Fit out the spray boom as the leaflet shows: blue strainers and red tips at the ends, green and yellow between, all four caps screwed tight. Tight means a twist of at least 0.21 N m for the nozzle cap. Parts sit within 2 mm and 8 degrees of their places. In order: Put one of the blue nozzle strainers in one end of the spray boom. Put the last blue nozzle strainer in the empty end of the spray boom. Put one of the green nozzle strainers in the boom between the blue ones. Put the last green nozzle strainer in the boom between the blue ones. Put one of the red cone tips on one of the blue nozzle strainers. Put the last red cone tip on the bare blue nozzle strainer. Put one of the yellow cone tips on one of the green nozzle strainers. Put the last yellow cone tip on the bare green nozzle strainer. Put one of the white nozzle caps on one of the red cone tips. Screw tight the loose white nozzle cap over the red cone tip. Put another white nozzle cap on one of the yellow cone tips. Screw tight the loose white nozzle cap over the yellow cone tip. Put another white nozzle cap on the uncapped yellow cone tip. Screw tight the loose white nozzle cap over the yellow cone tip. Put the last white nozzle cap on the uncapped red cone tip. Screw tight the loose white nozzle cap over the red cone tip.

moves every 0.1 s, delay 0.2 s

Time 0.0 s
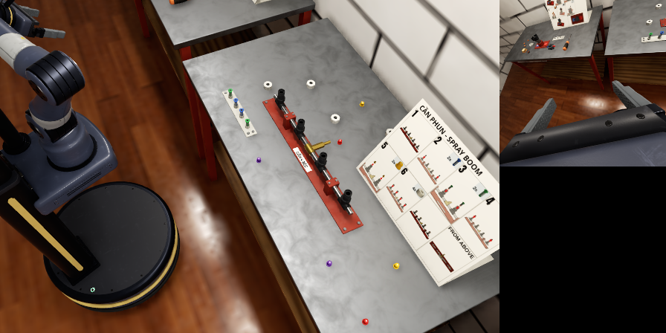C557 R350706504542566563576513436110e391671413

hold
B502497498
B506491493
B511481487
B517471481
B522463475
B526456470
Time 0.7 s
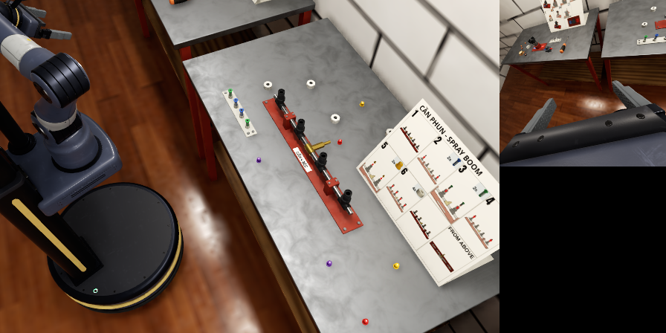C557 R360706501545565561573513433110e399671409

R501500500 B529450466
B531446463
B533443461
B533442461
B533442461
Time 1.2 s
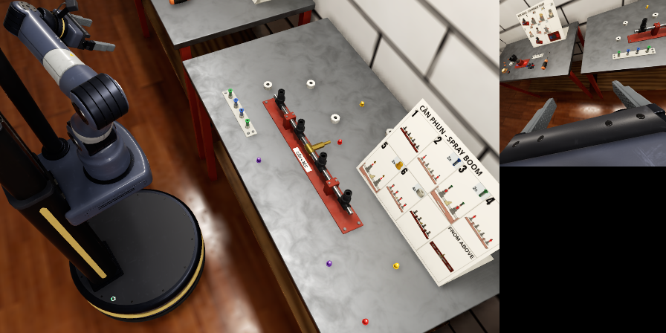C557 R403706486553566554563513423110e425671392

B532445462
B530449465
B526455469
B522462474
B517471480
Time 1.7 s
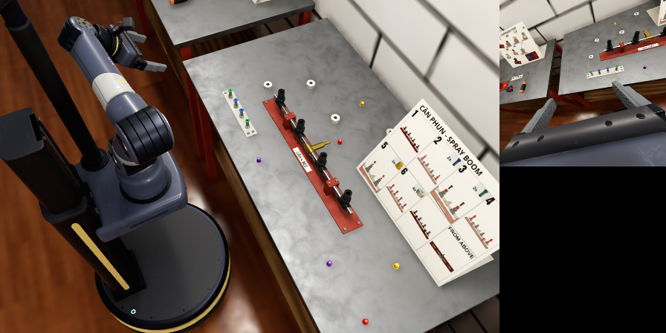C557 R437706469559566547553513416110e449671370

B512480486
B507489492
hold
hold
hold
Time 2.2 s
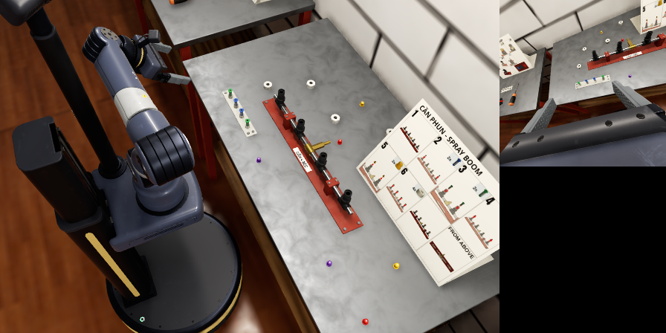C557 R449706461561566545549513414110e457671362

hold
hold
R506502512500500501460
R511505525500501502460
R514507534498502504460
R516509539497503507460
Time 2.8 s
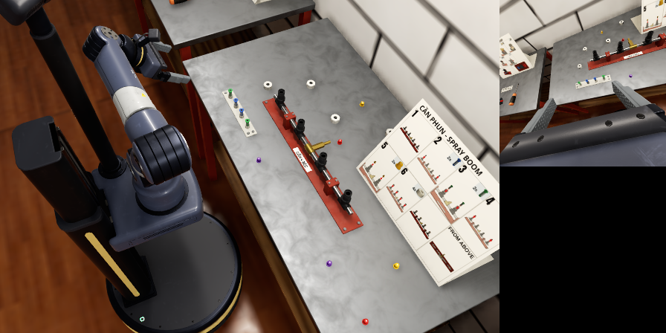C557 R450706465560566544549513414100e448669362

R519510542497504509460
R520511542497504510460
R521512541496504511463
R521515538496504511500
R520522523496505511500
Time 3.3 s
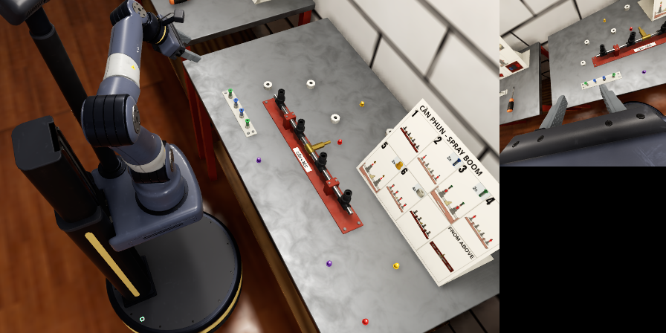C557 R461712488551579535540514409051e429658383

R517528505496505510500
R509529483497504509500
R501526469497504508500
R497520466498503506500
R497514475499501503500
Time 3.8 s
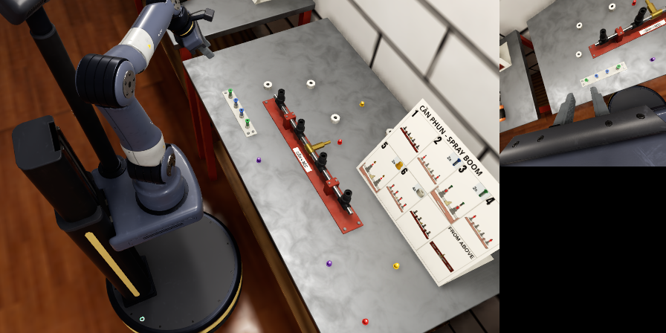C557 R468725490539588525530514406032e426656392

R498507486
hold
hold
hold
hold
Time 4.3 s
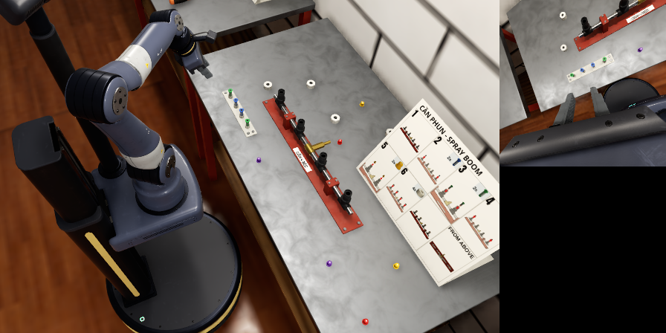C557 R467730481536590524528514405032e424657387

hold
R501499499
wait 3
R510504505499499500500
R519512511498497499500
R523527515497494498500
R522539514497491498500
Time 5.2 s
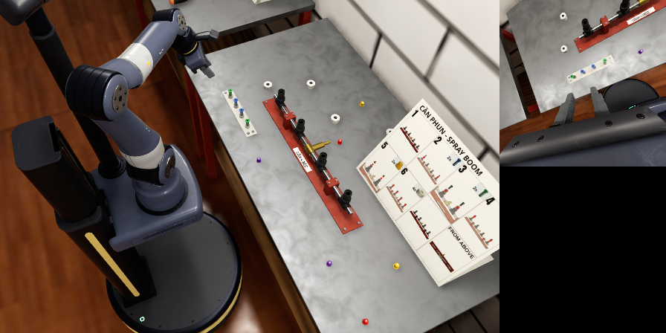C557 R471732483536590523530512405032e424656392

R522545514496489497500
R521547513496488497500
R520548513496488497500
R519546512496490497500
R516539510498493498500
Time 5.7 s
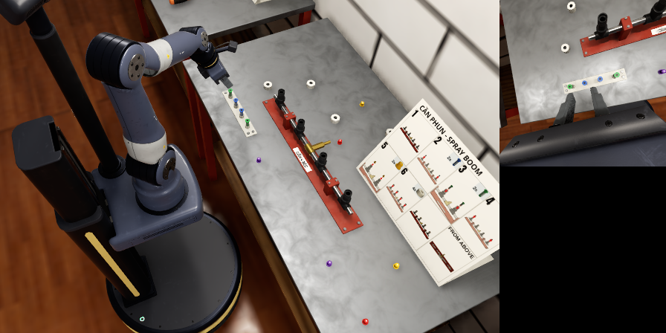C557 R482756491536591523548503412032e432655413

R512529508499496499500
R506515504500498499500
R502505501
hold
hold
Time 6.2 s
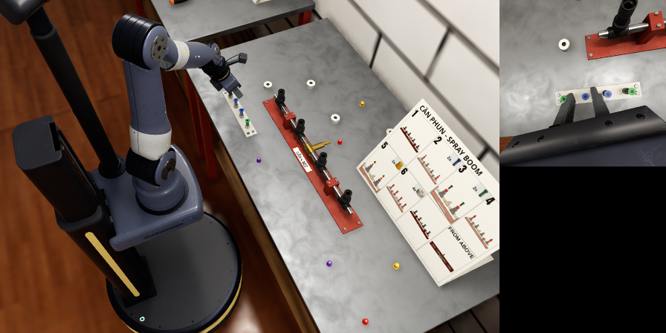C557 R488769495536590523554500416032e439657426

R500510499
R500520500
R500521500
R500515499
R500508498
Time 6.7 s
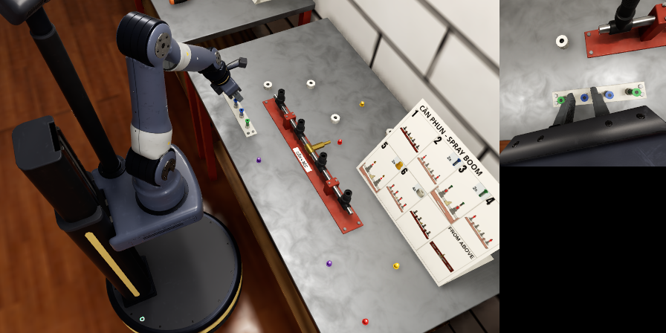C557 R488776495536590523554500416032e441658431

R500502499
hold
hold
R500500499500500500479
hold
hold
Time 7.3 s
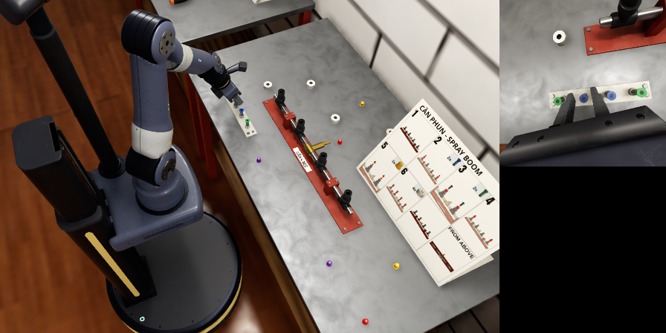C557 R488778495536590523554500416023e442659433

R500499499
hold
hold
R500491499500500500495
R501477499500501500504
R506468491500504500500
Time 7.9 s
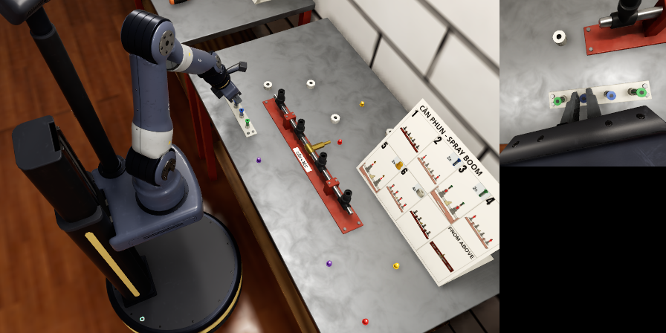C557 R488777495536590523554500416015e442659431

R516466478500507500500
R524471466500509500500
R528478461500510500500
R530484458499511500500
R531488457499512500500
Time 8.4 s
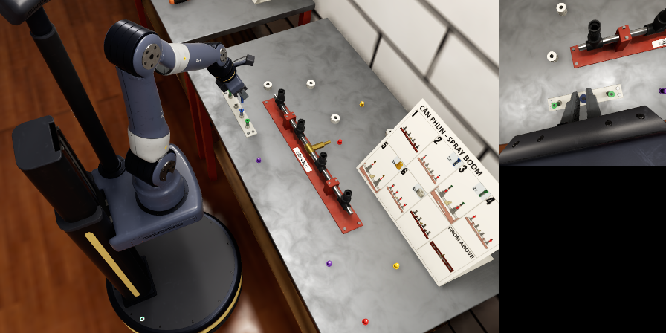C557 R499760480539590518541501409015e436655416

R532490457500513500500
R532491456499514499500
R531491456499514499500
R532491456499514499500
R532491456499514500500
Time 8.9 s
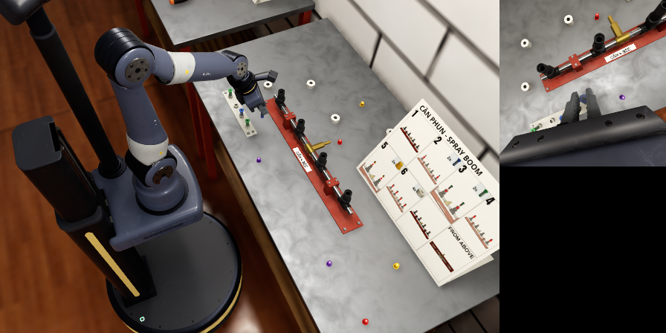C557 R516755457542591508518500402015e433655411

R532492457500515500500
R532492456500515499500
R532492455499515499500
R531491457499514500500
R532491457499514500500
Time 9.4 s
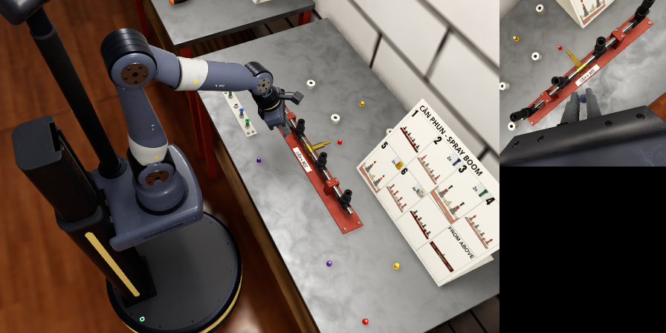C557 R531751436543590498494501400015e437655410

R532491456499514500500
R531492456499513500500
R532492457499512499500
R533493456499512499500
R532495457500511499500
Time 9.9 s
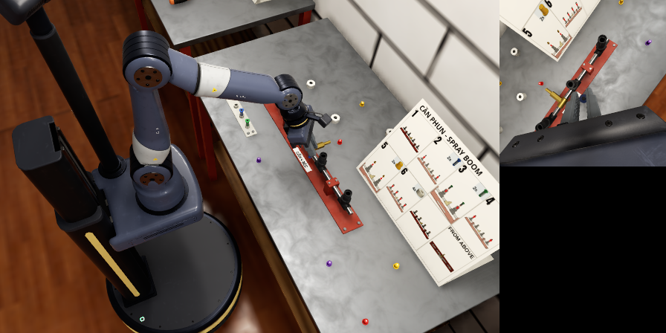C557 R548746412540591487470500405015e448656410

R532498458500510500500
R528503464499508500500
R522510474499505500500
R514510486499503499500
R506505494500501499500
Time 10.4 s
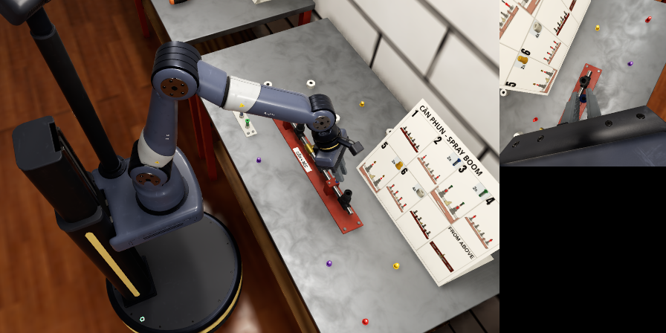C557 R563747393537591481455500410015e462661406

hold
hold
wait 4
R498500500
hold
R499499500
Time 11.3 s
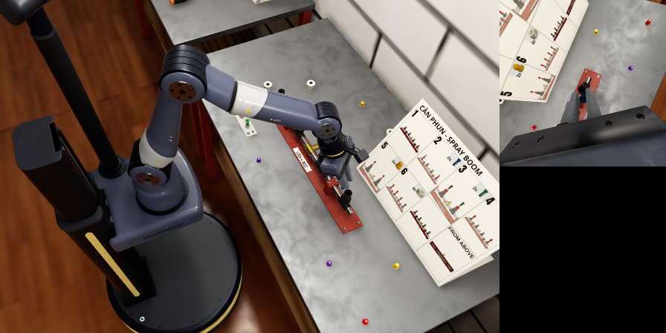C557 R565748391538590481455500411015e464661406

R500499500
R501499500
R505501498
R510502497
R511504497
R509505497
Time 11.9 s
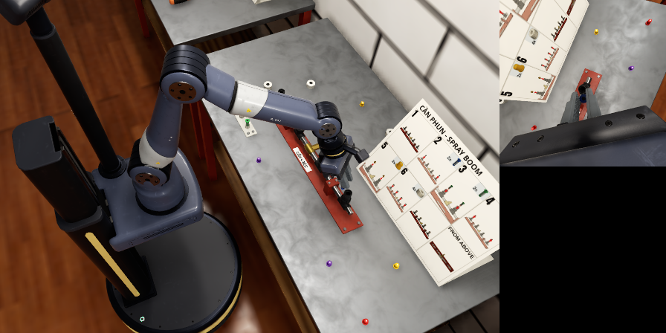C557 R566749391538590481455500411015e466662406

R505507498
R501511499
R499514500
R499515500
R500513500
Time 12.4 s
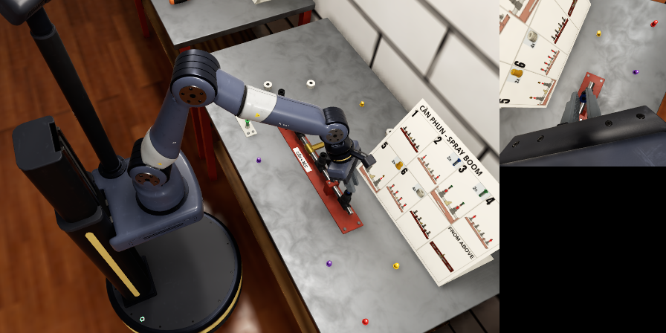C557 R569754390538590481455500411015e470664405

R499511500
R499506500
hold
hold
R500499500500500500515
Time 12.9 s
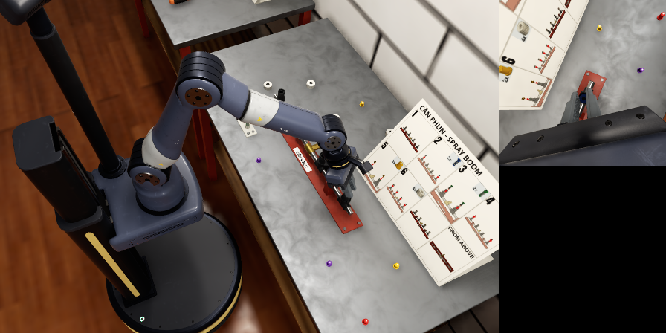C557 R569759390538590481455500411015e472665405

hold
hold
hold
hold
hold
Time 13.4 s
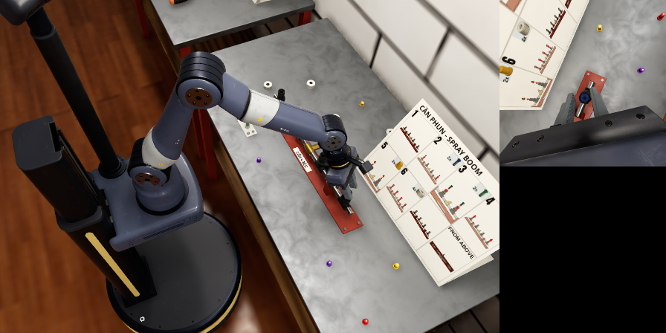C557 R570759390538590481455500411030e472665405

R491490505500499500500
R483482513500497500500
R474484525500494500505
R469493534500492500500
R465499538500490500500
R465502539500489500497
R466503539500488500500
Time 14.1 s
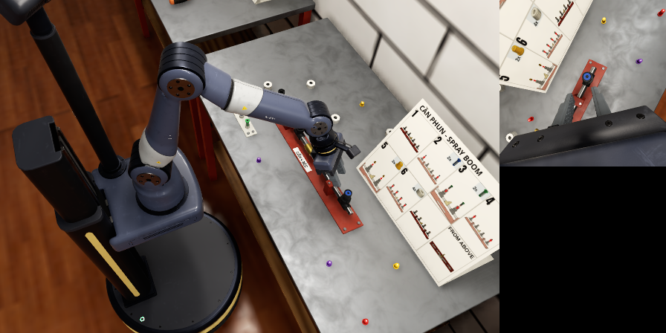C557 R558753402540590484464500407035e458659409

R467504539501488500500
R467505540501487501500
R467506540500486501500
R467505539500486500500
R466505539501486500500
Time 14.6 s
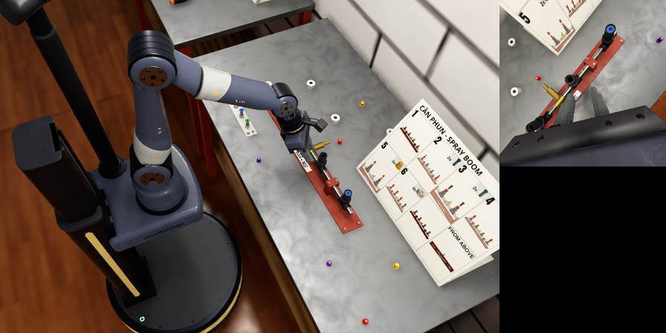C557 R540755424543590494486500401032e444656411

R467505539501485501500
R466506540500485501500
R467505540501486500500
R468505540501486500500
R467505539501487501500
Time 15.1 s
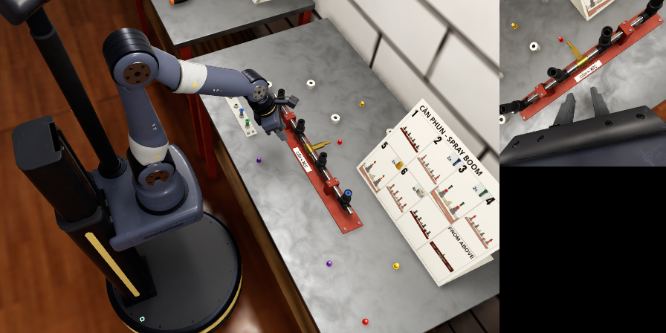C557 R521758445543590505513499401032e435655410

R466506540500487501500
R468506540500488501500
R468507540501488501500
R469510540501489500500
R472513539501491500500
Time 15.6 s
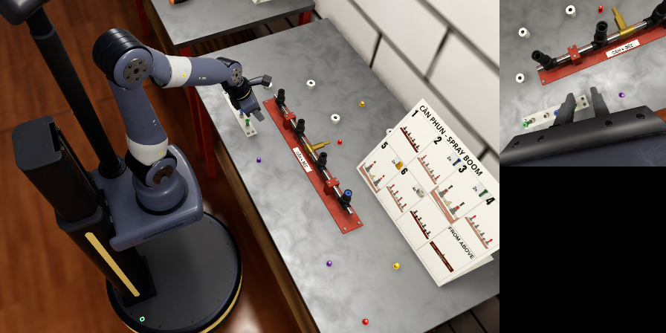C557 R503761467540590514535499406032e433655412

R483516531501493501500
R493517521
R499511510
R500504503500499500500
hold
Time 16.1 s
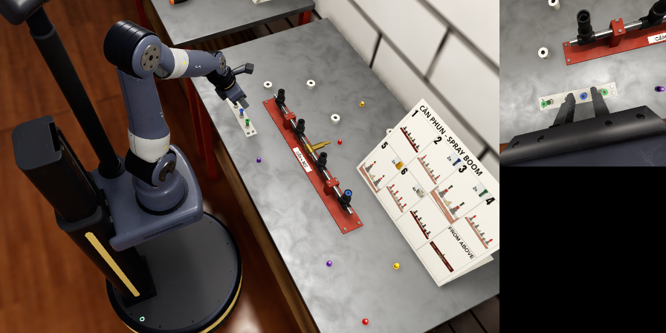C557 R493769483538590520547500412032e438656421

hold
hold
hold
R502499499
hold
R501500499
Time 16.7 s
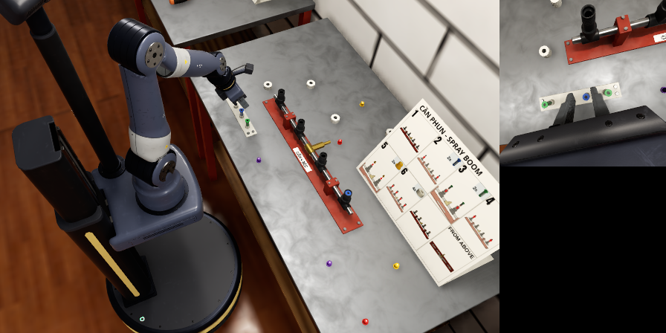C557 R493769483538590520547500412032e438656421

hold
hold
R499511498
R498521498
R498521499
R499515499
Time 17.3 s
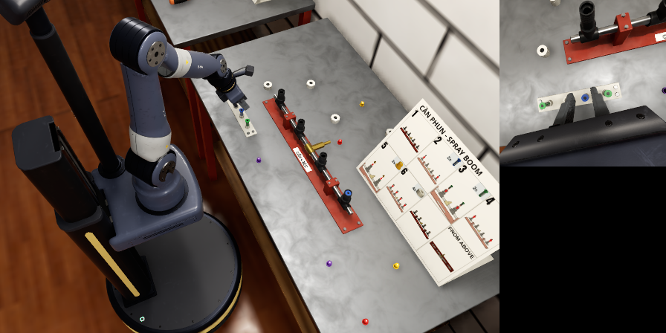C557 R493775483537591520547500412032e440657424

R500508499
hold
hold
hold
R500499499501500500479
hold
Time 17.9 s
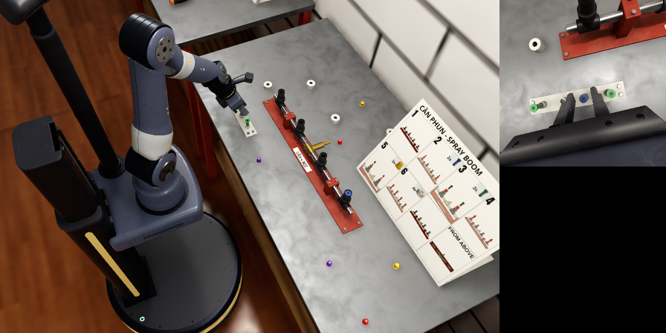C557 R493778483538590520547500412032e442658427

hold
hold
hold
hold
R500493499500500500495
R500480499500501500500
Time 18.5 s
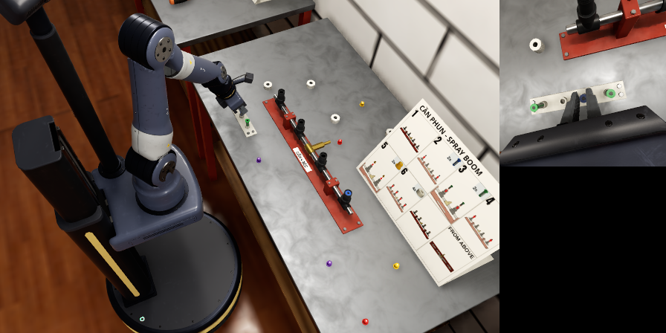C557 R493778483538590521548501412015e442658427

R504469500500502500500
R512461501500503500500
R522461502500505500500
R530463503500506500500
R535468504500506500500
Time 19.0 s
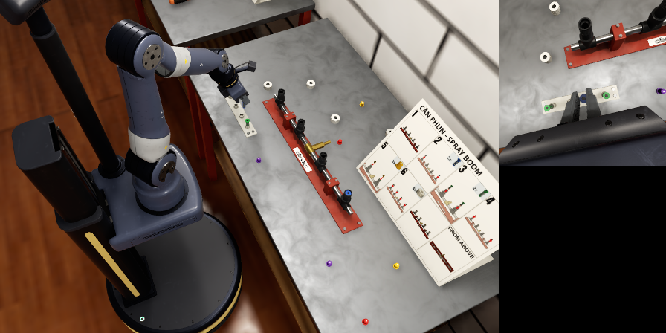C557 R498762484539590519543501410015e437655418

R538471504500506500500
R540476504499506500500
R541479505500505500500
R537489505500504499500
R527502504
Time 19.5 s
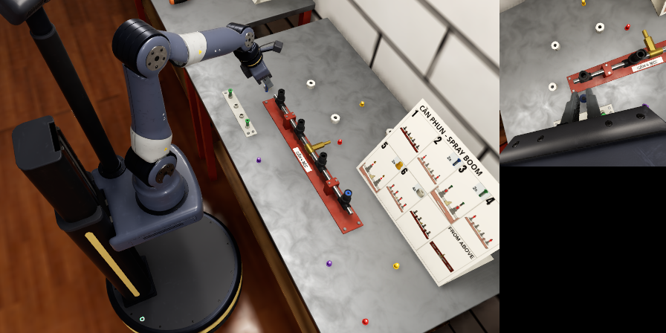C557 R519747486539591514533501406015e443657422

R516507503
R506504501
hold
hold
hold
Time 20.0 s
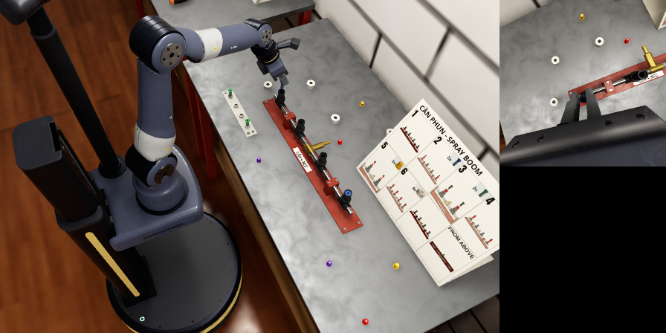C557 R527748488541590513532500405015e448658426

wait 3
R499500500
R499502500
R499504500
R499505499
R499508499
R500511499
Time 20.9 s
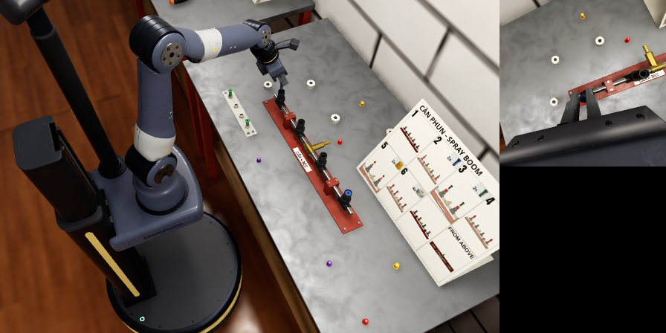C557 R526750488541590514532500405015e448658426

R500514499
R500514499
R500513499
R500510499
R500505499
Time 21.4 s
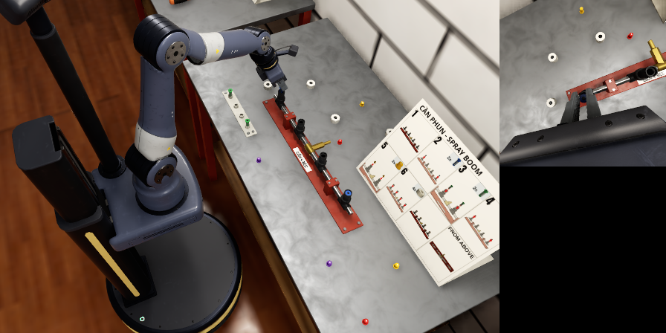C557 R526757488541590513532500405015e451660429

hold
hold
R499500499500501500515
hold
hold
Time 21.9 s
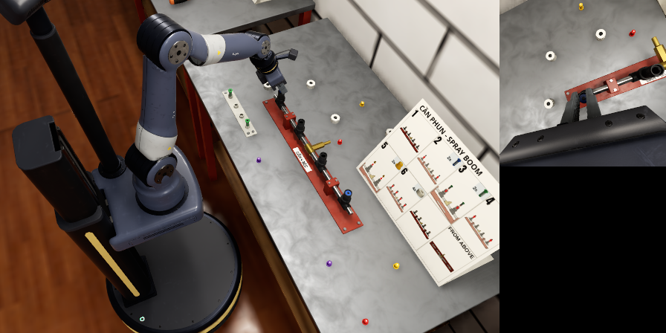C557 R526759488541590514531500405015e451660429

hold
hold
hold
R492490500500499500500
R482482501501497500500
R469487507501493500505
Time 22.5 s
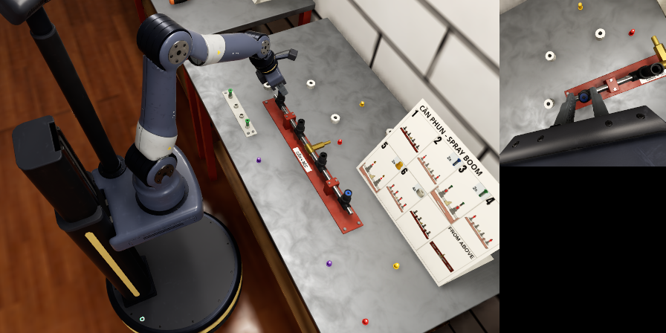C557 R524756488541590514532500405030e450659428

R460498514500490500500
R456506519500487499500
R456509520501486499497
R457512520501486499500
R458513520501486500500
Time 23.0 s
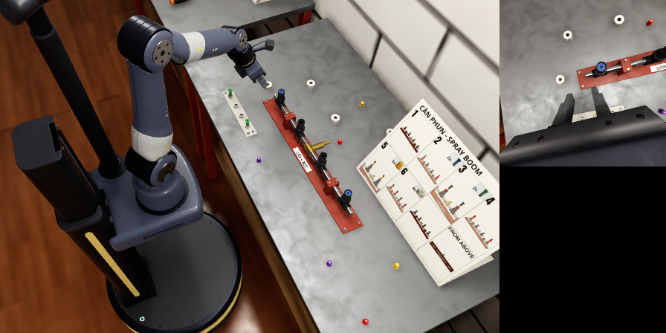C557 R504756496539590522549500413032e441657424

R458516519501486500500
R462518517501488500500
R473520513501492500500
R484520508501495500500
R493513502
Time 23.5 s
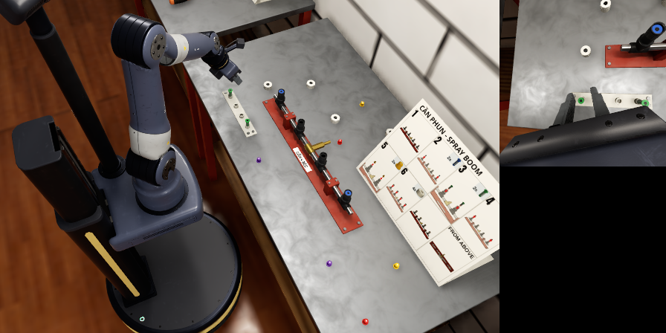C557 R484765506534589531567500426032e438657428

hold
R500500499
hold
R501502499
R501511499
R501520498
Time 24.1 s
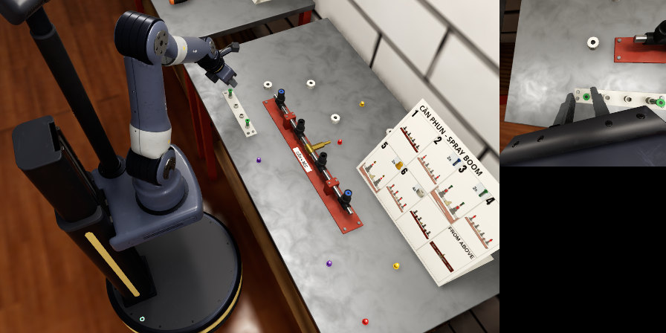C557 R482769507533589532568501427032e439658431

R501520499
R501515499
R500508499
hold
hold
